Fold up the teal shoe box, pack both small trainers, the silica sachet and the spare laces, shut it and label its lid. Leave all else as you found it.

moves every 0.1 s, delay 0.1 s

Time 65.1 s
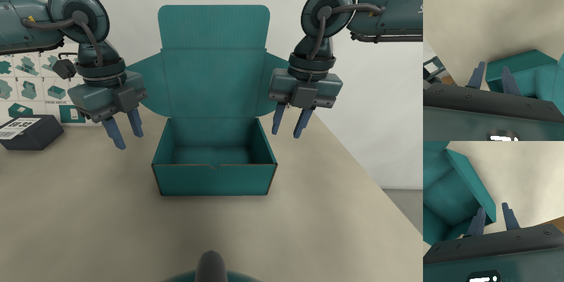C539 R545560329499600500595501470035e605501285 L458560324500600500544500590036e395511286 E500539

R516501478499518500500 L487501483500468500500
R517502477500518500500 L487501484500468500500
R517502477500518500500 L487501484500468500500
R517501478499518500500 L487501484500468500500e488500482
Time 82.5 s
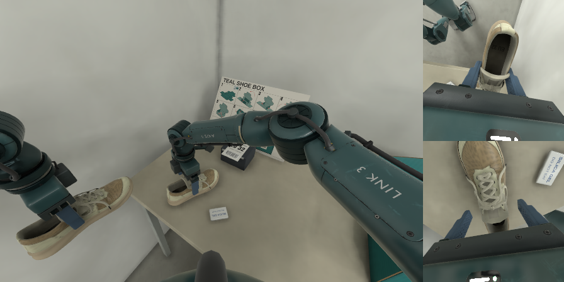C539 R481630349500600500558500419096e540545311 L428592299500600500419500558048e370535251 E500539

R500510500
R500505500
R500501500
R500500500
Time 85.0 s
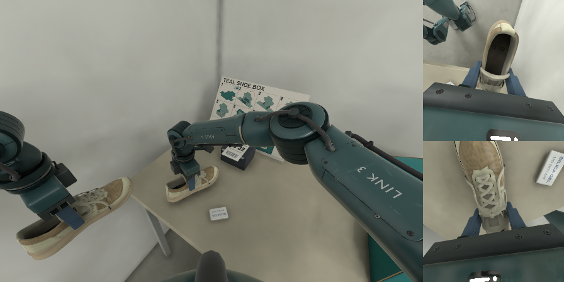C539 R481627348500600500558500419048e541543311 L428592299500600500419500558048e370535251 E500539

R500451500
R500455500
R500462499
R500475500
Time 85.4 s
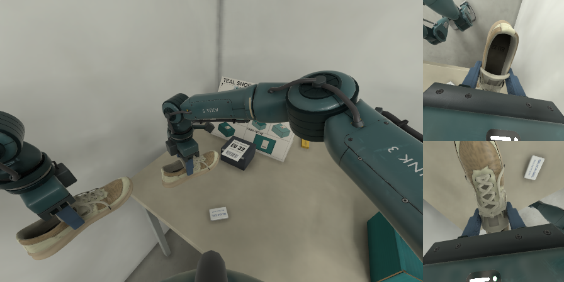C539 R481607349500600500558500419048e544531312 L428592299500600500419500558048e370535251 E500539

R500489500
hold
hold
R513499494501502500500 L501499500500503500500
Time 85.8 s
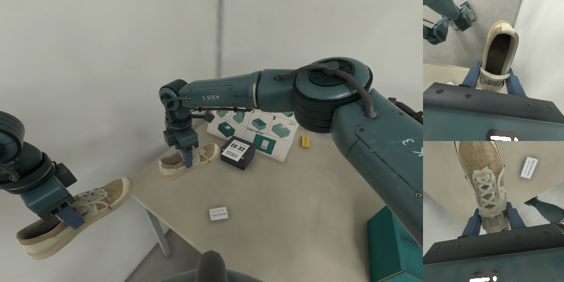C539 R481600348500600500558500419048e545527311 L428592299500600500419500558048e370535251 E500539

R527497487501505500500 L503499502500506500500
R541495480500508500500e545476498 L506499503500510500500
R550495475499510500500 L508499504500514500500
R554494473499510500500 L508500505500517500500
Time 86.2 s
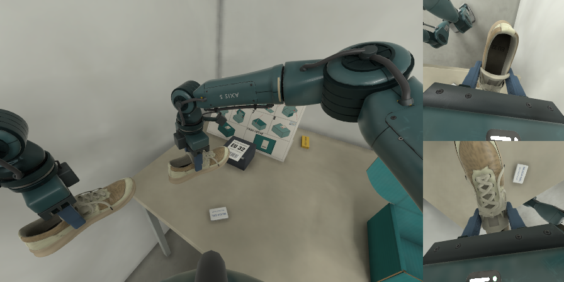C539 R492599344500600501552501415048e557521311 L429592300500600500424500565048e370534252 E500539

R555494473500510500500 L509500506500518500500
R555494473500511499500 L509499507500518500500
R554494473499511499500e550484478 L509499507501518500500
R555495473499511499500e550487474 L509499506501518500500
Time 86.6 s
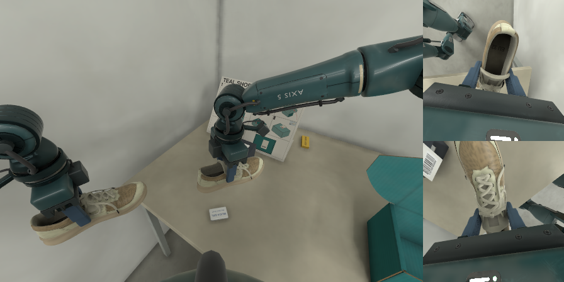C539 R515597332500600501538501408048e581513305 L432592302500600500444500583048e372531258 E500539

R555495473500511500500e551491469 L509499506500518500500
R555495473500510500500 L509499506500518500500
R555494473499510499500e555510462 L509500506500518500500
R555494473499511499500e559526457 L508500505500517500500
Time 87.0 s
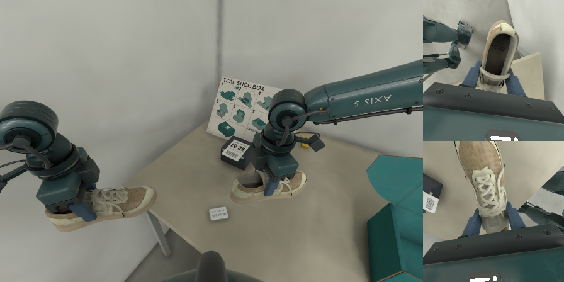C539 R539595320499600501523501403048e603509292 L436592305500600500469500595048e374529263 E500539

R555495474500511499500e553529452 L507499505500515500500
R546496478500508499500e540525455 L506499504500512500500
R533497484500506499500e526522466 L504499502500508499500
R519498492499504499500e514516481 L502500501500504499500
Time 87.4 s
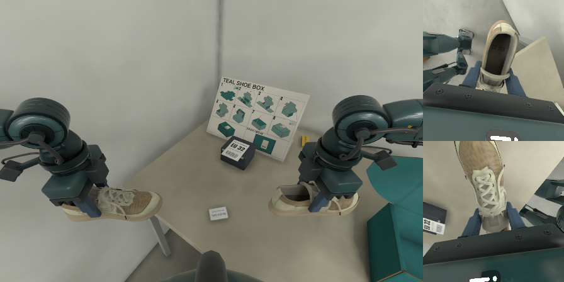C539 R561592309499600501509501400048e625520273 L439592308500600500491500600048e376527268 E500539

L500500501
hold
hold
hold
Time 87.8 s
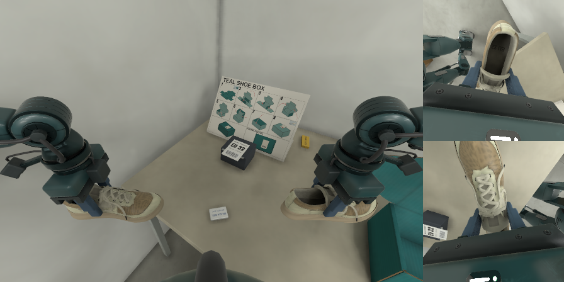C539 R566592307500600500505500400048e629524268 L440592308500600500495500600048e377527268 E500539

B499498498
B498494494
B497490490
B496486485
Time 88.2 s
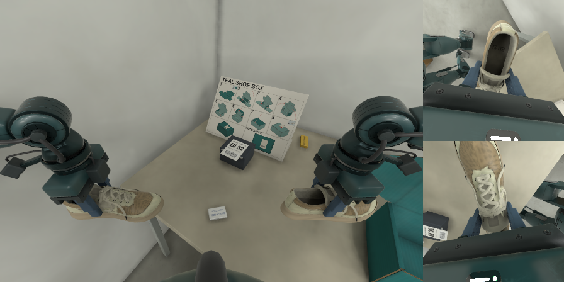C539 R566592307500600500505500400048e629524268 L440592308501600500494500600048e377527268 E500539

B494483481
B493480478
B492476474
B491473471
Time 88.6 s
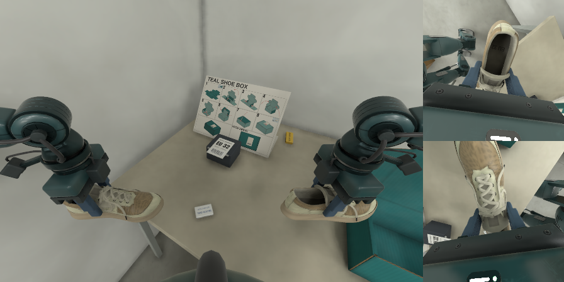C539 R566592307500600500505500400048e629524268 L440592308500600500494500600048e377527268 E500539

B490470468
B489468466
B488467463
B488465461
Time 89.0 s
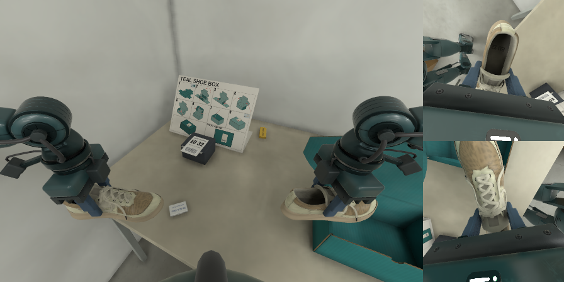C539 R566592307500600500505500400048e629524268 L440592308500600500494500600048e377527268 E500539

B488463460
B487462459
B486463459
B486463459
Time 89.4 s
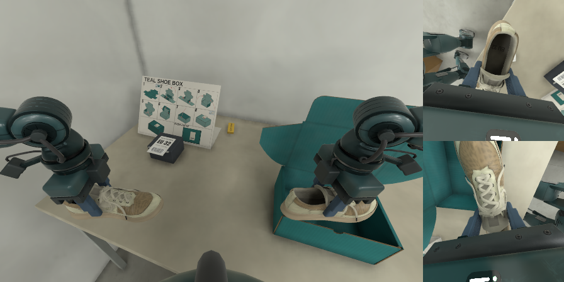C539 R566592307500600500505500400048e629524268 L440592308500600500494500600048e377527268 E500539

B487463460
R500500500 B488463460
B488464461
B488466463
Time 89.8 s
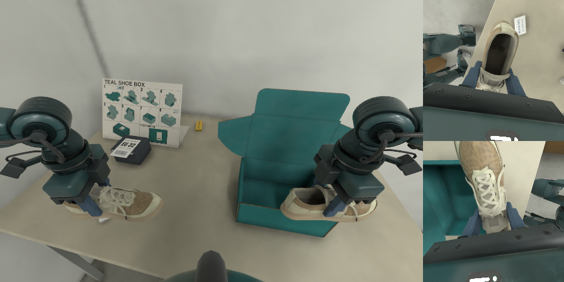C539 R566592307500600500505500400048e629524268 L440592308500600500494500600048e377527268 E500539

B489468465
B490471468
B491473471
B492476474
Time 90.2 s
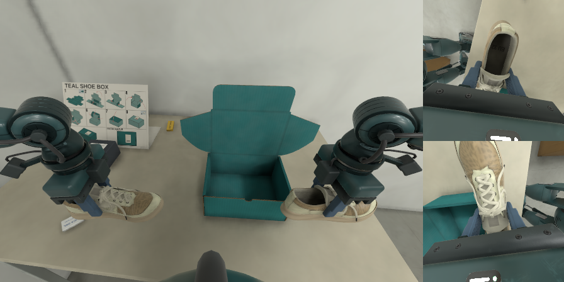C539 R566592307500600500505500400048e629524268 L440592308500600500494500600048e377527268 E500539

B493479477
B494483481
B495486485
B497490489
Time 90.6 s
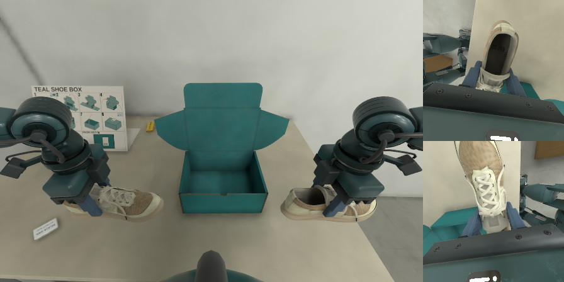C539 R566592307500600500505500400048e629524268 L440592308500600500494500600048e376527268 E500539

B498494494
hold
hold
hold
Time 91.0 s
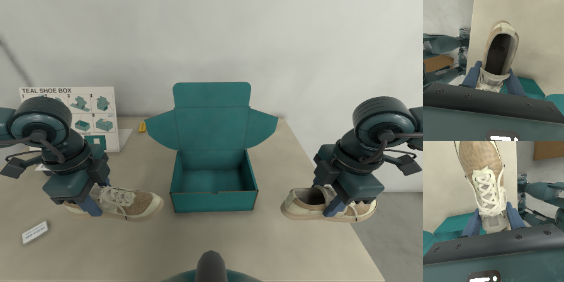C539 R566592307500600500505500400048e629524268 L440592308500600500494500600048e376527268 E500539

hold
hold
L510500508501500500500
L521501517503500500500
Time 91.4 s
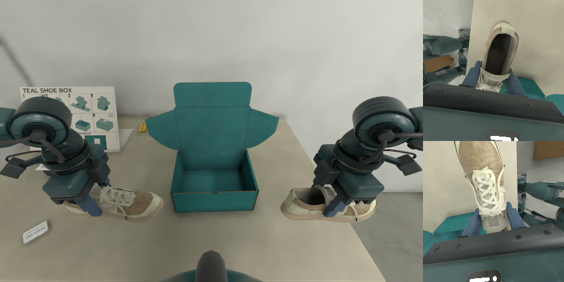C539 R566592307500600500505500400048e629524268 L440592308500600500494500600048e377527268 E500539

L532503527504500500500
L540503533505501500500
L544503535506501500500
L545503536507500500500e541491539
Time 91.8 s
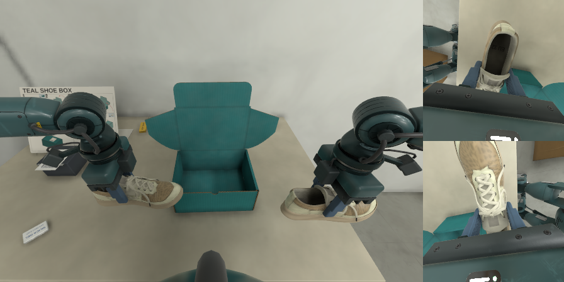C539 R566592307500600500505500400048e629524268 L453593319500600505495495600048e387523283 E500539

L545503537506500499500e543493535
L544503537506501499500
L545503537506501500500
L544503537507500500500
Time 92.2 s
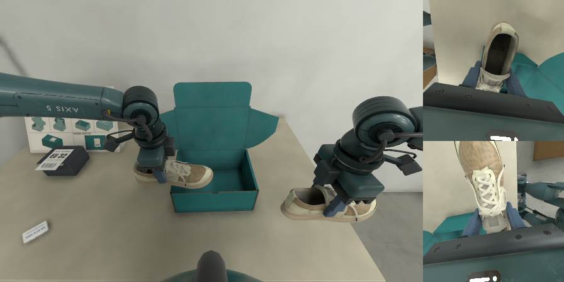C539 R566592307500600500505500400048e629524268 L472595334500599514495486599048e405520299 E500539

L545503537507500500500
L543505536506501500500
L534511531505501499500
L522520525504500499500
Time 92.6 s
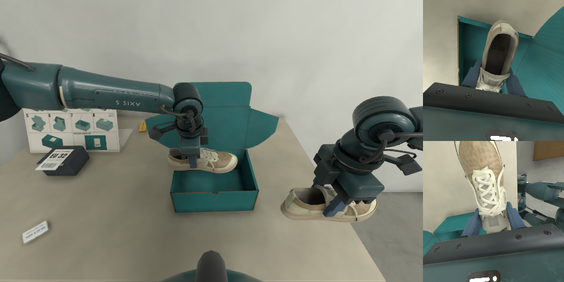C539 R566592307500600500505500400048e629524268 L491597350499597522496477597048e425523309 E500539

L510529519
L503534513
L499535510
L498534508e507518503
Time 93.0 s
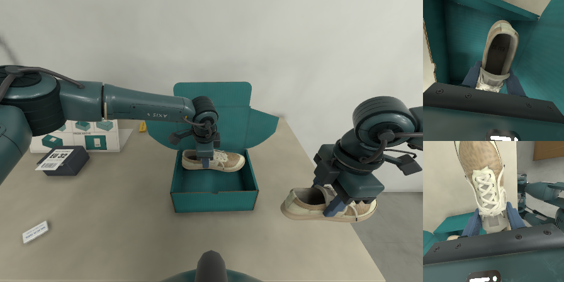C539 R566592307500600500505500400048e629524268 L497609359499597526496474597048e434531312 E500539

L499533508e510517503
L500532507
L499526505
L500519504
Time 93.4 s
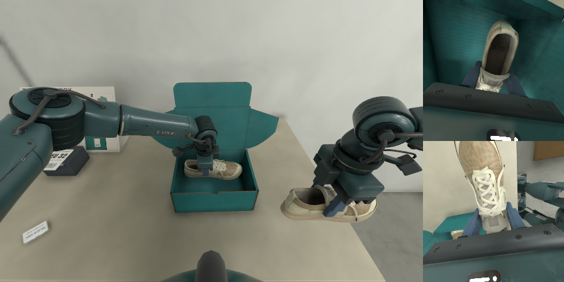C539 R566592307500600500505500400048e629524268 L497624362499597526497474597048e438540313 E500539

L500513503
L500510502
L499505501
hold
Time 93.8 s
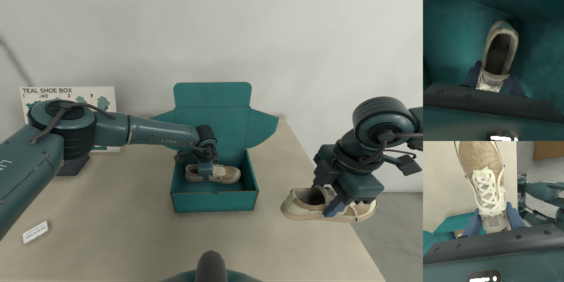C539 R566592307500600500505500400048e629524268 L497631363499597526497474596048e440544313 E500539

L500499500
hold
L500500500500500500524
hold
hold
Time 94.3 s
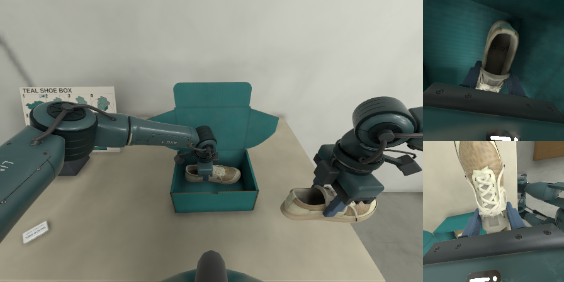C539 R566592307500600500505500400048e629524268 L497631364499597526497474596049e440545313 E500539

hold
hold
hold
L500498500
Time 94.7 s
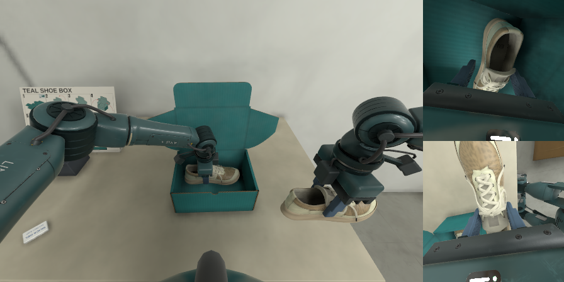C539 R566592307500600500505500400048e629524268 L497631364499597526497474596072e440545313 E500539

L500488500
L500476499
L500468498
R498500501 L500464497
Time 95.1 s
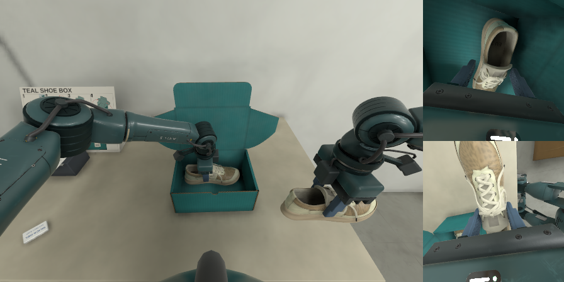C539 R566592307500600500505500400048e629524268 L497626363499597526497474596072e439542313 E500539

R489501506 L500459491
R477501512 L496458485
R464502519 L484467481499498500500
R454504525 L470479480498495499500
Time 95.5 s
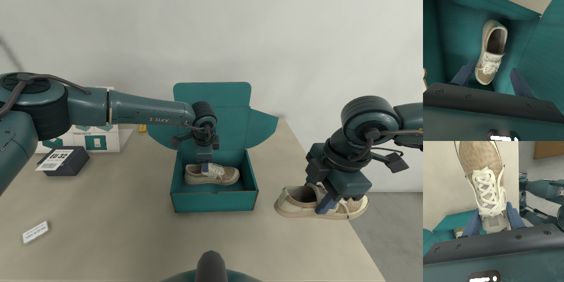C539 R561592310500600500505500400048e625522274 L496609360499596526496474596072e433531312 E500539

R449505527e455488547 L457491481497493498500e458487485
R448505527e452491542 L448500482497492498500
R449504526501501500500e451496537 L446506482497492498500
R450504526e452501532 L446508482496491498500
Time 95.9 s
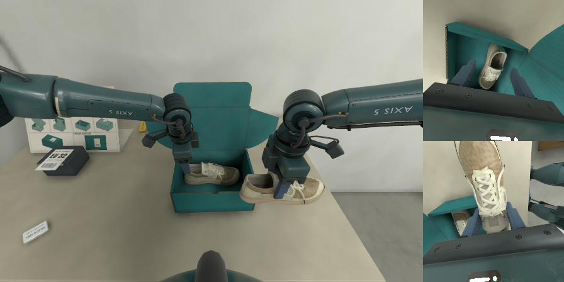C539 R540595321500600499505499400048e607517294 L479603351499597523487477596072e416525306 E500539

R450504527e451504528 L446510482496491499500
R449505527e450507524 L446511482497492499500
R450505527e450509520 L446512482497492499500
R451505527500501501500e450511516 L446512482497491499500
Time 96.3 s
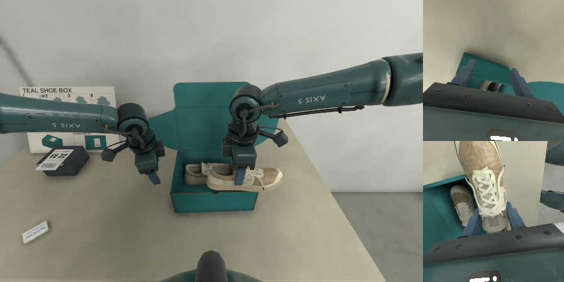C539 R518597332501600500504500400048e585518306 L456607343499598518474482595072e397527294 E500539

R458510524 L446512482497491499500
R468517518 L446512482496492499500
R483527511501500500500 L447511482496492499500
R495535505 L447511482497491499500
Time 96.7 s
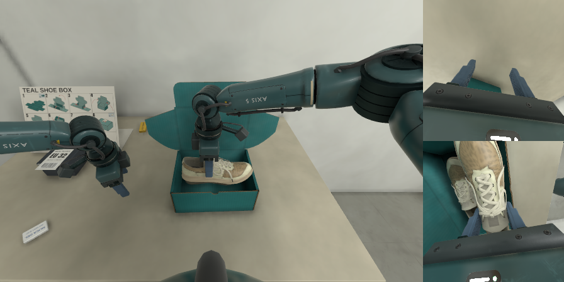C539 R499602342500600499504499400048e566525312 L432613335500599514462487591072e382532278 E500539

R501537501 L447511482497491500500
R502536500 L446511482497491500500
R501535501 L445512482497491500500
R501533501 L445512482497492500500
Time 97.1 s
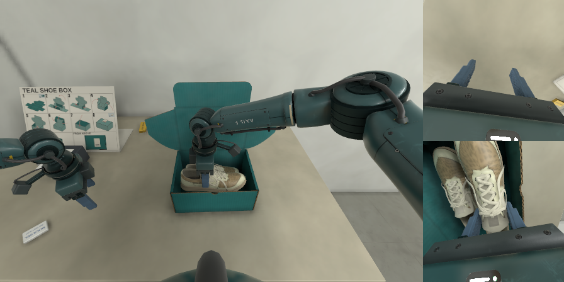C539 R498618342500600500504500400048e562534314 L409617327499600509449492586072e372537261 E500539

R500527500 L446511482497492499500
R500519500 L447511483497491499500
R500514500 L446511483497491500500
R500510501 L448511483497492500500
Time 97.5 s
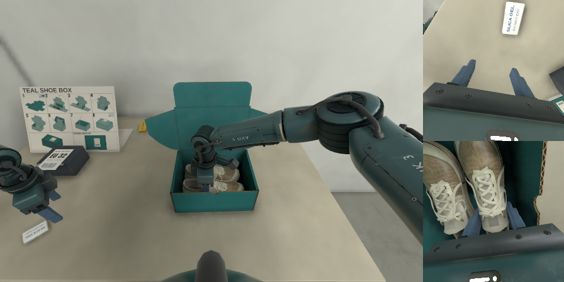C539 R498630343500600500504500400048e560541314 L385622319500600504439497579072e369542248 E500539

R501506500 L457509486497493500500
L469507489498495500500
L484503495
L495501498500499500500
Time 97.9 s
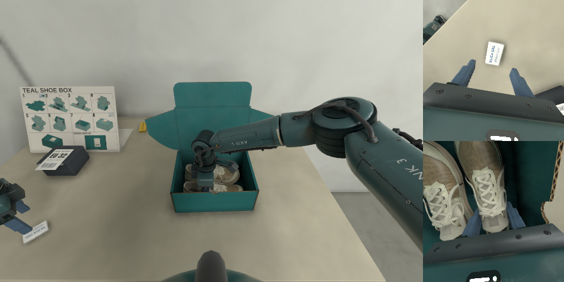C539 R498633343500600500504500400048e559543314 L366626312500600500431500572072e369543242 E500539

L500500500
hold
hold
hold
R500500500500500500522
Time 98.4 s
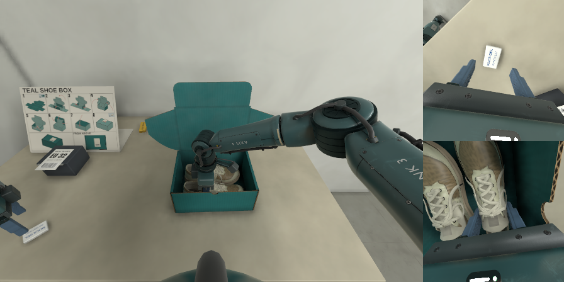C539 R498633343500600500504500400048e559543314 L365627312500600500430500572072e368543242 E500539

hold
hold
hold
hold
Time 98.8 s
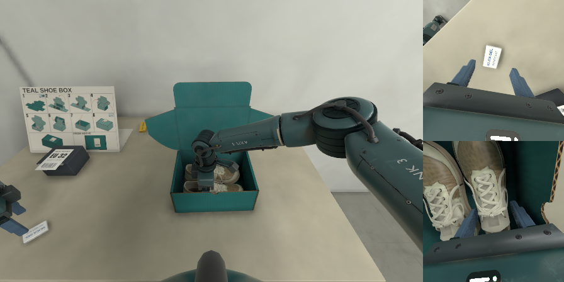C539 R498633343500600500504500400070e559543314 L365627312500600500430500572072e368543242 E500539

hold
R499492500
R499479500
R500468499
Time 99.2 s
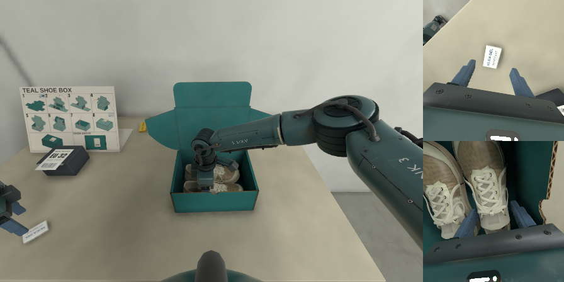C539 R498630343500600500504500400070e560542314 L365627312500600500430500572072e368543242 E500539

R500464497
R501462492e506473498
R501459486500501500500
R506463483500506500500
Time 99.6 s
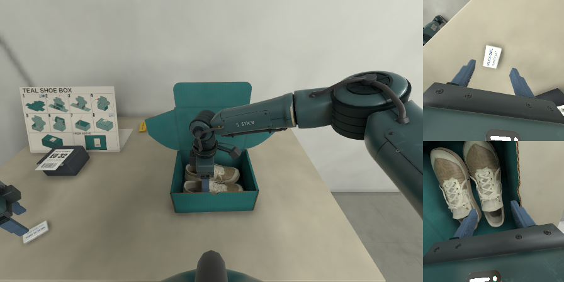C539 R498614340500600500504500400070e563533313 L365627312500600500430500572072e368544242 E500539

R513472483500514500500
R520482485499521500500
R525490486499527500500
R528494487499530500500
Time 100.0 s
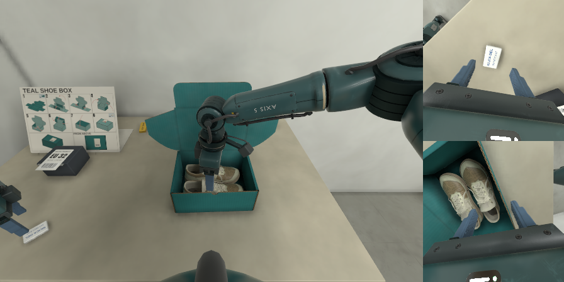C539 R505603334500600500480500402070e571522311 L365627312500600500430500572072e368543242 E500539

R529495487500530500500
R528495487500530500500e524485488
R528495487499530500500e523485487
R528495487499530500500
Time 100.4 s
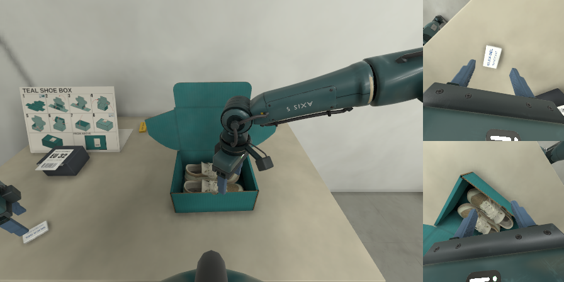C539 R517601328500600501438500421070e582516306 L365627312500600500430500572072e368543242 E500539

R528494487500531500500
R529494487500531500500
R528495487499530500500
R528495487499530500500
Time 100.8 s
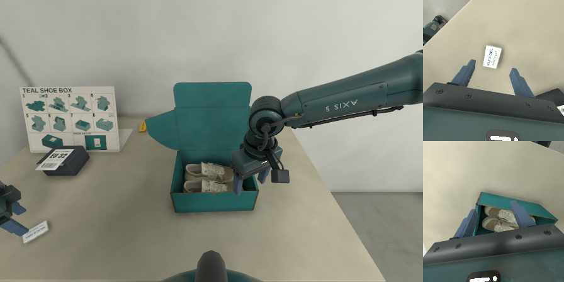C539 R530598322499600501410500457070e593511300 L365627312500600500430500572072e368543242 E500539

R528494487499530500500
R528494487500530500500e529502480
R529495487500530499500e529507480
R529495488499530499500e531513479
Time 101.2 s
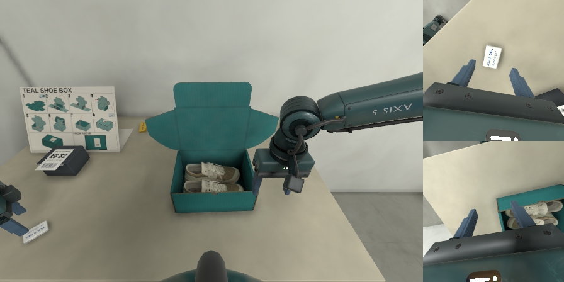C539 R542596316499600501400499501070e605510291 L365627312500600500430500572072e368543242 E500539

R528495488499531500500e530514477
R528495487500531500500e531516474
R529495487500530500500e528515472
R526495488500526500500
